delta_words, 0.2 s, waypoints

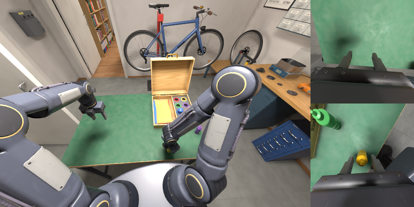R 95 670 232, 11 99 7, 55 0 -83, 51. L -336 524 356, -1 100 0, 100 1 6, 58. Base. Head -12 48. Camera 1597, 0 74 67, 100 0 0

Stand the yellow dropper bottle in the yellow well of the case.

R down 8 tipaway 0 L right 0 B500500500
